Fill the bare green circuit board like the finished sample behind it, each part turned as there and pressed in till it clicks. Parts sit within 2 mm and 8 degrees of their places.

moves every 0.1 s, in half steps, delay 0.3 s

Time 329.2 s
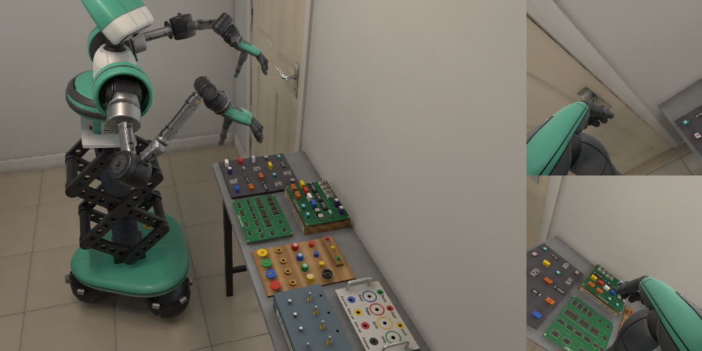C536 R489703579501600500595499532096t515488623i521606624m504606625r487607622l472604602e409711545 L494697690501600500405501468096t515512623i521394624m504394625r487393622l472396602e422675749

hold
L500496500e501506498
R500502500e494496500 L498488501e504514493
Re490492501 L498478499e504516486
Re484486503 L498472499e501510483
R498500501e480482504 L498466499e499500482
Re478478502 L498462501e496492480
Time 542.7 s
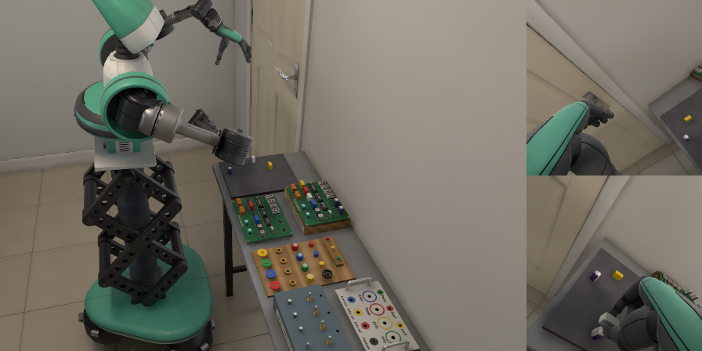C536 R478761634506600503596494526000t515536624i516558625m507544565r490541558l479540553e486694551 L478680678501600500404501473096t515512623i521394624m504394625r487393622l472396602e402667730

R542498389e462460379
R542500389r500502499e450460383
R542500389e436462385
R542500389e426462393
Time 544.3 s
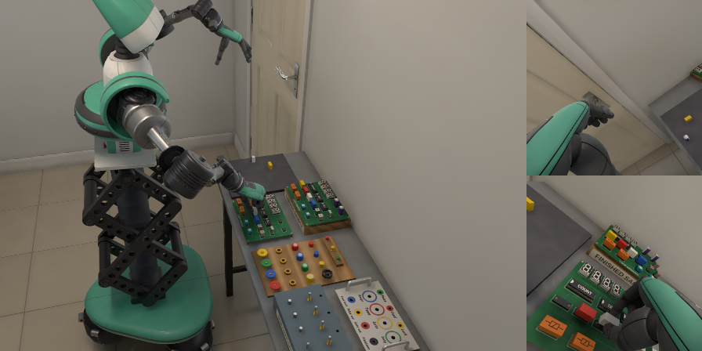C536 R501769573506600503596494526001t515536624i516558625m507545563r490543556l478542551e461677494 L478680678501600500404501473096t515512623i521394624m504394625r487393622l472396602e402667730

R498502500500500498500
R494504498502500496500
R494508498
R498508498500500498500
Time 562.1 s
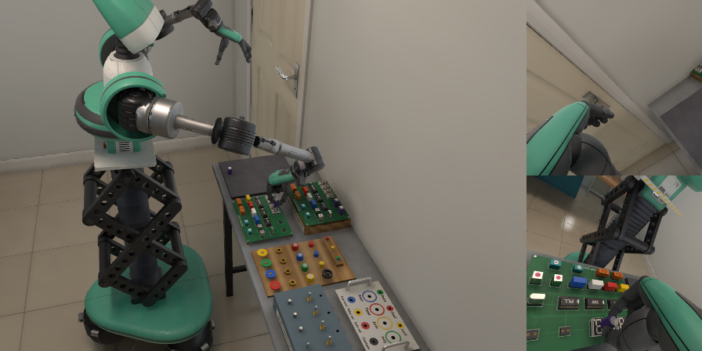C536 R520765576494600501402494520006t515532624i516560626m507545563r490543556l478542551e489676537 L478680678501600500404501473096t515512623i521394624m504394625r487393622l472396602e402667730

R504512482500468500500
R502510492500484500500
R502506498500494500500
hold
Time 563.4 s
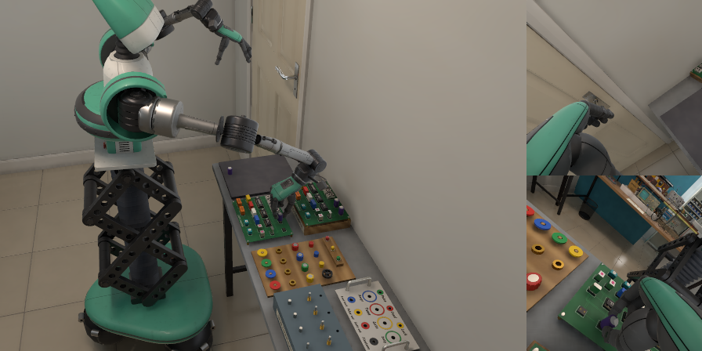C536 R523770565492600496407491465006t515532624i516560626m507545563r490543556l478542551e490679545 L478680678501600500404501473096t515512623i521394624m504394625r487393622l472396602e402667730

R500506500
hold
hold
R500500498498500502500
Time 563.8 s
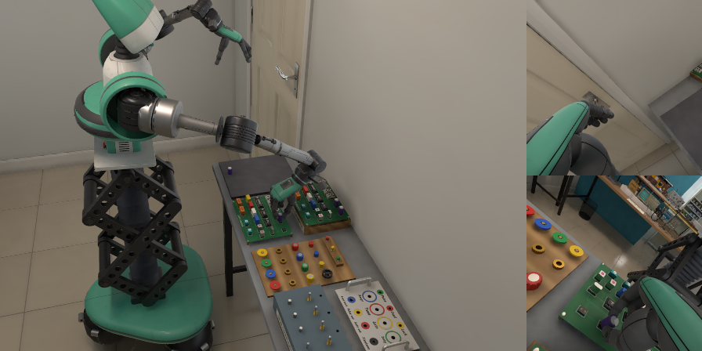C536 R523770565492600496407491465005t515532624i516560626m507545563r490543556l478542551e490680545 L478680678501600500404501473096t515512623i521394624m504394625r487393622l472396602e402667730

R500498498
hold
hold
R500502500
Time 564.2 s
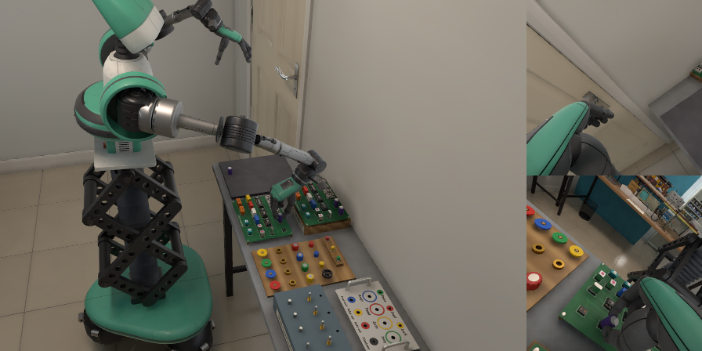C536 R523770565492600495407491465005t515532624i516560626m507545563r490543556l478542551e490680546 L478680678501600500404501473096t515512623i521394624m504394625r487393622l472396602e402667730

R500506498
hold
R500508500
hold
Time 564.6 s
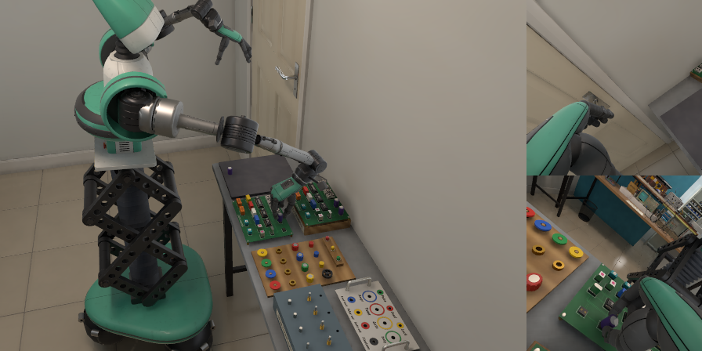C536 R523770565491599495407490465005t515532624i516560626m507545563r490543556l478542551e490680546 L478680678501600500404501473096t515512623i521394624m504394625r487393622l472396602e402667730

hold
hold
R500502498502502500500
R500496498502504498500
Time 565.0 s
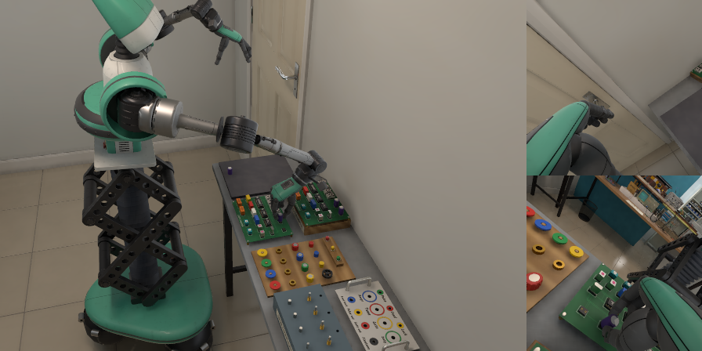C536 R523770565491599494407490465005t515532624i516560626m507545563r490543556l478542551e490680547 L478680678501600500404501473096t515512623i521394624m504394625r487393622l472396602e402667730

hold
R500500498
R500504498
R500504500
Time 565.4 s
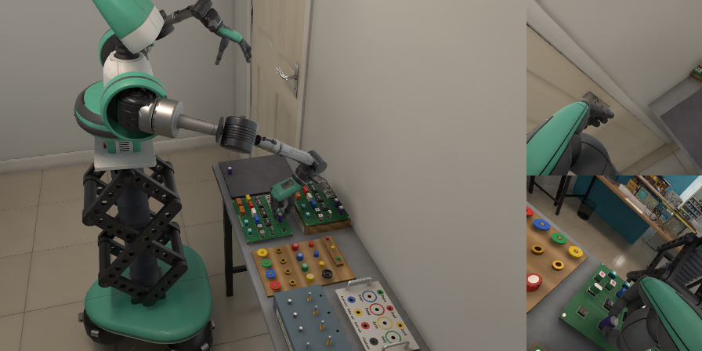C536 R523770565492600495406491467005t515532624i516560626m507545563r490543556l478542551e490680545 L478680678501600500404501473096t515512623i521394624m504394625r487393622l472396602e402667730

R500506500
hold
R500502500
hold
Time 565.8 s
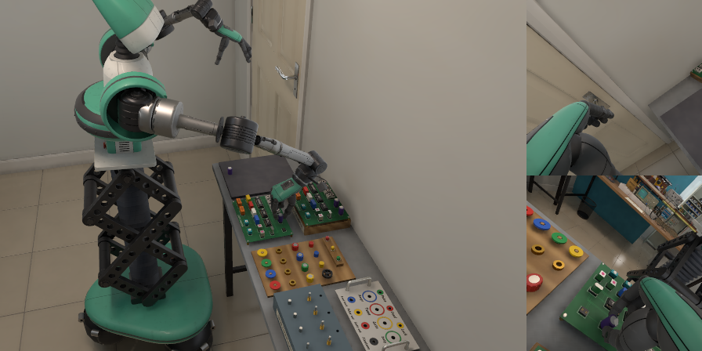C536 R523770564492600496406491467006t515532624i516560626m507545563r490543556l478542551e490680545 L478680678501600500404501473096t515512623i521394624m504394625r487393622l472396602e402667730

hold
R500508500t502519493i504481492m500499501r499500501l500500501
R500514498t503530487i506470485
R498518498t504533485i507467482
